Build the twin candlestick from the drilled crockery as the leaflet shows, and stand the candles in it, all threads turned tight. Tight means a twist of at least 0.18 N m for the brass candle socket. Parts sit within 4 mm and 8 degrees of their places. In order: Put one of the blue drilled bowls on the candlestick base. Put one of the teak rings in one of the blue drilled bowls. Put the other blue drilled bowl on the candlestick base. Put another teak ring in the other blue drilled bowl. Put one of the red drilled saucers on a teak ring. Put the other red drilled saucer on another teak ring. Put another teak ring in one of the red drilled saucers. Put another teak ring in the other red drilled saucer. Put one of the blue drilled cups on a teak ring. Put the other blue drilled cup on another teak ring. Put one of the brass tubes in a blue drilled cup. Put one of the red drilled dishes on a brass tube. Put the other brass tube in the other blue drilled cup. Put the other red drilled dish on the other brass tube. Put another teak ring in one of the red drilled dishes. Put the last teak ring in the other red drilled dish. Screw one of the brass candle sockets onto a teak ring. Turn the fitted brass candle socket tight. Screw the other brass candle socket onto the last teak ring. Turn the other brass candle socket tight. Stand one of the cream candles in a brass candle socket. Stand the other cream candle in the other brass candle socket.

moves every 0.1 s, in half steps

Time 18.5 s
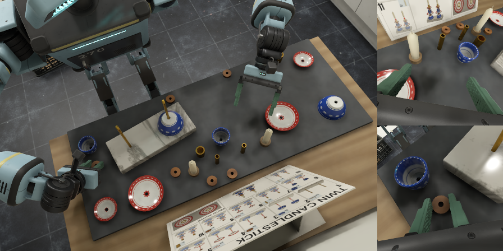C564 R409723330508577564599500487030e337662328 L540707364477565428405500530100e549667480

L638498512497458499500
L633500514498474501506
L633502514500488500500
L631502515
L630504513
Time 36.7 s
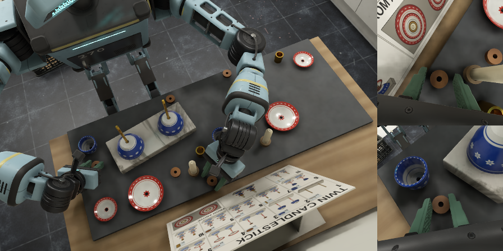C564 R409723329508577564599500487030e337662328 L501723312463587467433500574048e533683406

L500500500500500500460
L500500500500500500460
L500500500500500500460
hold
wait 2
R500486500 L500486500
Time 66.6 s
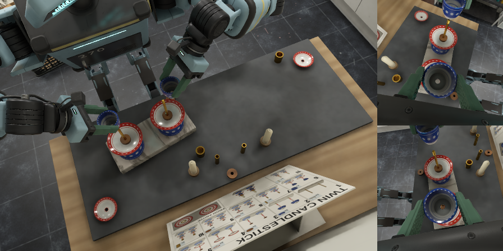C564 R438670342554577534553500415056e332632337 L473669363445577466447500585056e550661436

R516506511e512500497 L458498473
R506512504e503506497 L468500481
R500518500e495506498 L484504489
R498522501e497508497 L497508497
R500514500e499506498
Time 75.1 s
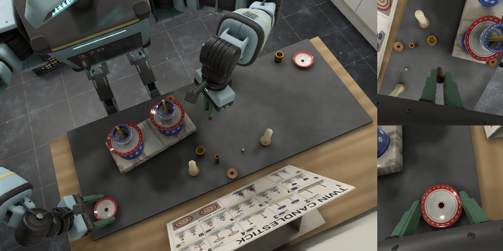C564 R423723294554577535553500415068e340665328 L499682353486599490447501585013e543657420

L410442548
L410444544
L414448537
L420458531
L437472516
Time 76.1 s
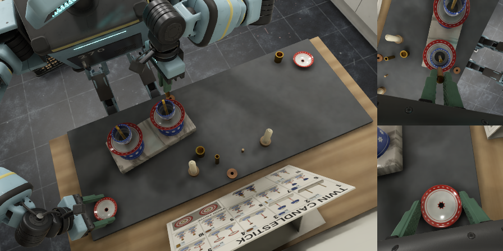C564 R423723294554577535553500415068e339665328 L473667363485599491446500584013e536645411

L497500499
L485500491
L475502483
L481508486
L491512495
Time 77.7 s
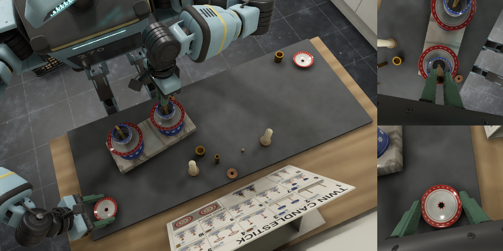C564 R423723294554577535553500415068e340665328 L469682360485599491446500584013e536652409

L500548500
L500530500
L500516500500500500510
hold
L500502500
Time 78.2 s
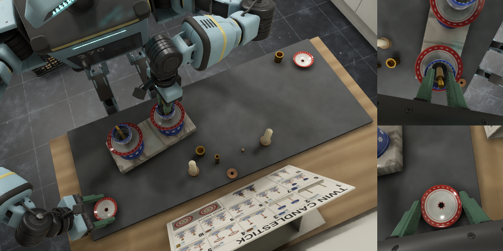C564 R423723294554577535553500415068e340665328 L469690360485599491446499584023e537656409

hold
hold
hold
L519490509
L541484515
L569500492
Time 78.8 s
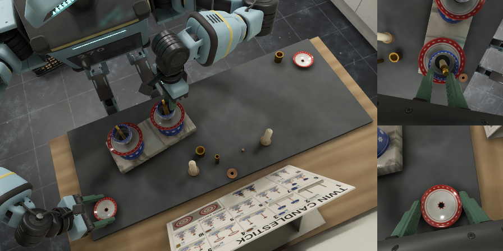C564 R423723294554577534553500415068e340665328 L475688362485598491446500584023e539656413

L587520460500502500509
L591534434e511520515
L586536421e498514496
L580538413
L574542409
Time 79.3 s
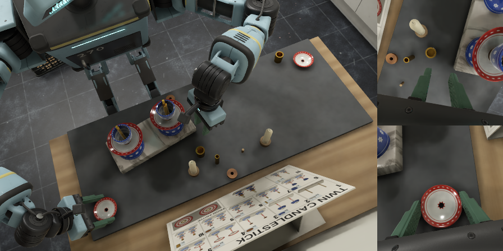C564 R423723294554577534553500415068e340664328 L498697343485598492447499585032e541661415

L562546416
L548546425
L525542443
L508536464
L499520483
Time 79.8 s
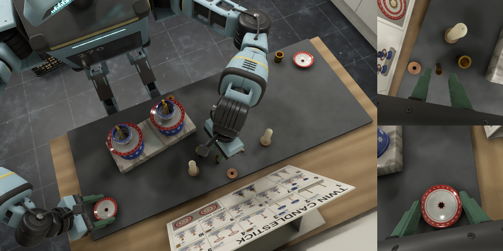C564 R423723294554577535553500415068e340664328 L507708328485598491447499585032e535665406

L498508494497500499500
hold
hold
L500510500e502514499
L500522500
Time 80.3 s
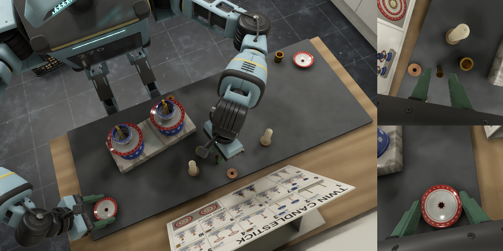C564 R423723294554576534553500415068e340665328 L506710328485598491447500585032e535667406

L500528500
L499524498
L498522501
L501512502
hold
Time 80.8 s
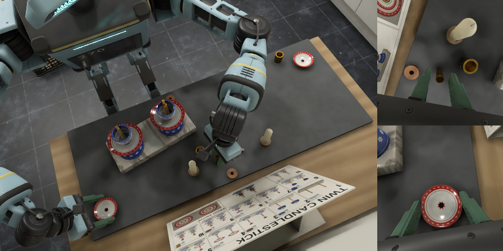C564 R423723294554577535553500415068e339665328 L506715328485598490447500585032e535670407

L500502500
L499500498500502500468
hold
L500502500500500500500
hold
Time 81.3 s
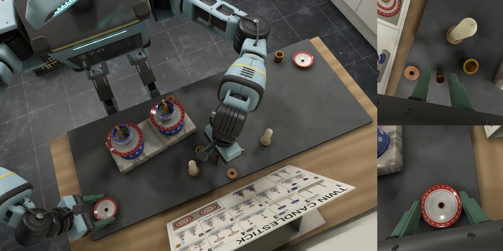C564 R423723294554577535553500415068e339665328 L506715328485598490447500585032e535670406

hold
hold
hold
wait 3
L500488500
L500476500
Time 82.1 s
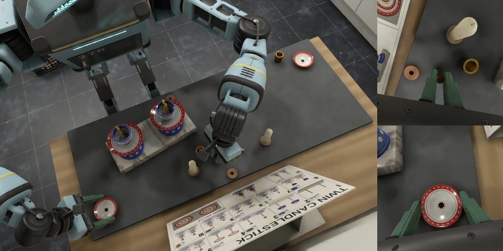C564 R423723294554577535553500415068e339665328 L506714328485598490447500585013e535670407

L500460500
L496450500
L475440507
L450434515
L427430523
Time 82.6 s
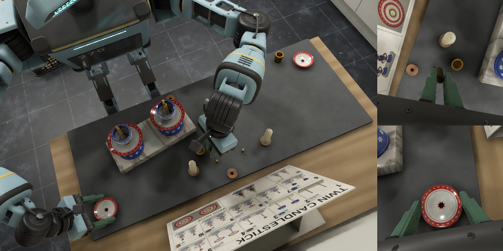C564 R423723294554577535553500415068e339665328 L501701329485598490447501585013e535664405

L410430528
L398434531
L395436530e471458473
L394438531
L394440531
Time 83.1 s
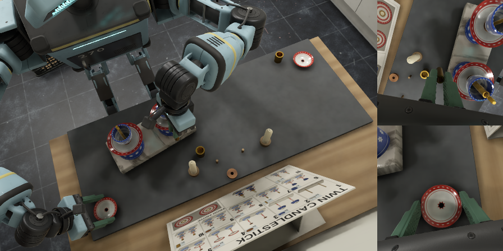C564 R423723294554577535553500415068e340665328 L475683337486598490447501585013e528654399

L393444529
L393444525500498500500
L398450520
L409458516
L431472506
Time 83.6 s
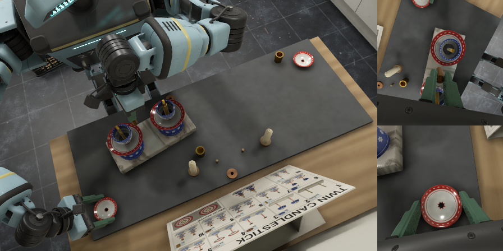C564 R423723294554577535553500415068e340665328 L447669344486599490446501584013e514644390

L451484497
L476494495501500502500
hold
hold
hold
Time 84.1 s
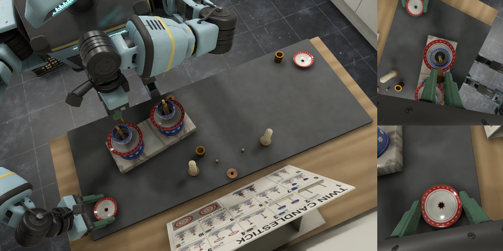C564 R423723294554577535553500415068e339665328 L441667343485598491446500584013e508642387

hold
L485502491
L473504483
L477508486
L491512495
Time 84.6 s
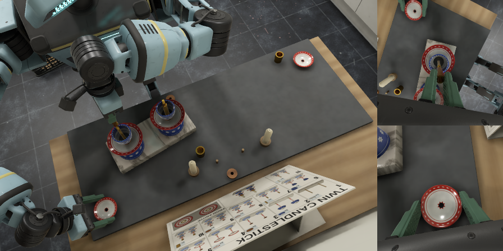C564 R423723294554576535553500415068e340665328 L437668341485599491446500584013e505642386

L500518500
L502522499
L500516500
hold
hold
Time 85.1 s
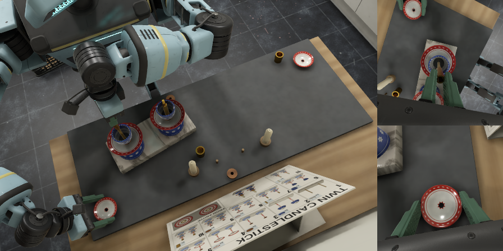C564 R423723294554577535553500415068e339665328 L437671341485598491446500584013e506644385

hold
L500516500
L500536500
L502556499
L501568497e516530502
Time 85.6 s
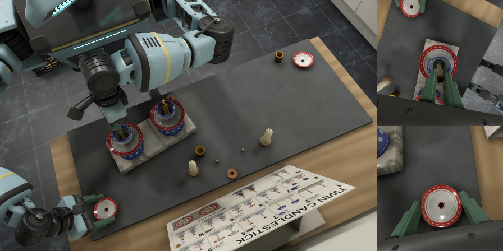C564 R423723294554577535553500415068e340665328 L437680341485599491446500584013e507648385

L500564500e511528500
L500548500
L500528500
L500516500500500500510
L500506500
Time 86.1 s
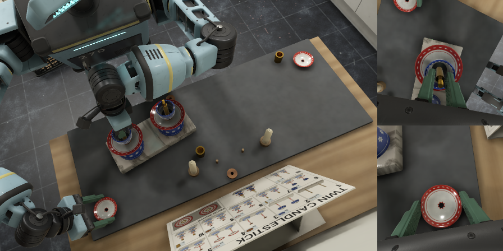C564 R423723294554577535553500415068e339665328 L437690341485599491446500584023e509653385

hold
L500502500
hold
hold
hold
R500486500 L517486510
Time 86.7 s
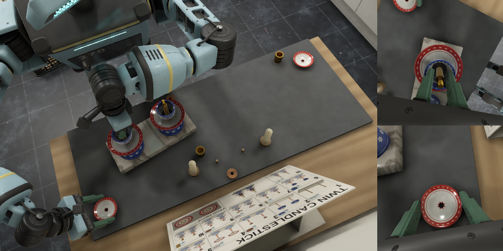C564 R423723294554577535553500415068e339665328 L437690341485598491446500584023e509653385

R499468503 L536470522
R501444517 L561454539
R500428535 L580448553
R499416553e458448514 L594450560
R499410568e456442519 L600460565
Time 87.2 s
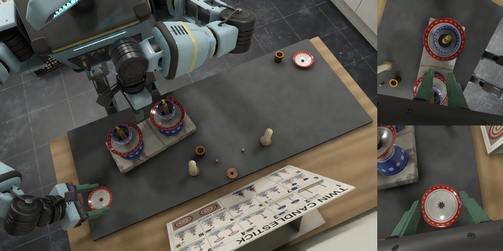C564 R422708300554577534553500415068e333657329 L454679352485598490446500584023e524650396

R499410577 L605472566
R498416581 L607484567
R501414582 L609490566e571514598
R504418583 L610500568e563514606
R511426580 L609508566
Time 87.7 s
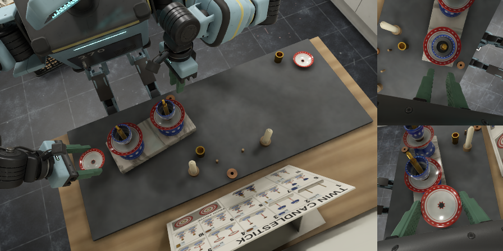C564 R423685322554577534553500415068e323644335 L483675370485598490446500584023e543653421

R514438572 L609514564
R517458554 L610518563
R520476535 L610522561502500499540
R514490518 L609528560502500499540e516520617
L608530558502500499540
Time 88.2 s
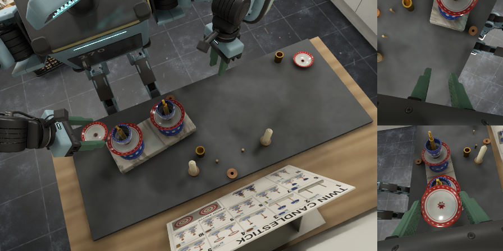C564 R427675335554577534553500415068e323638337 L512680387485598490446500584040e552660453

L608532558500500500540
L609536555500500500534
L608540553
L608542553
L608544553
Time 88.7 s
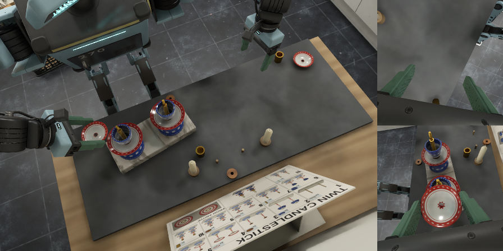C564 R427675335554577535553500415068e323638337 L538689400484598490446500584088e550664479

L607544551
L604546549
L606550548
L605554546501502497500
L602556543
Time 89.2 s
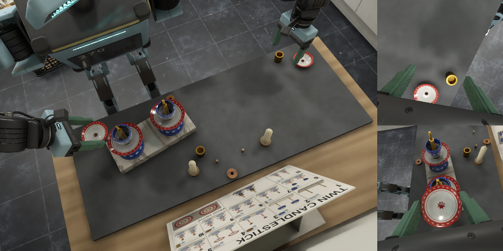C564 R427675335554577535553500415068e323638337 L569703415485598490447500585088e546663489

L595556537
L581554530
L556548519500500500500
L533538510
L514520503
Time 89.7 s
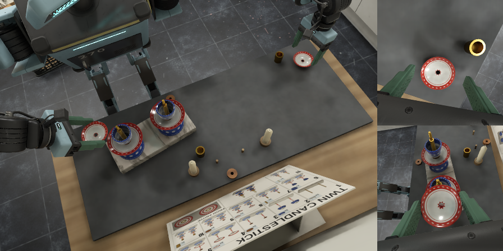C564 R427675335554577535553500415068e323638337 L588716422485598491447500585088e547664487

hold
L499500498
hold
R503500501 L500502500
R515500509 L500512500
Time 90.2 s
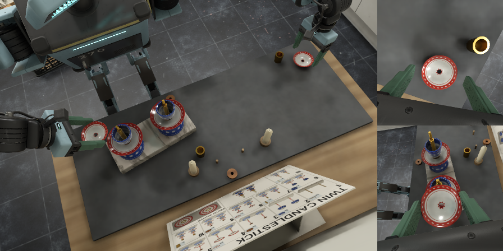C564 R427675335554577535553500415068e323638337 L588717422485598491447500585088e547664487

R530500518 L500522500
R542500527 L499528498
R548500531499500498500 L500530500
R542500527 L500522500
R530500518 L500512500500500500460
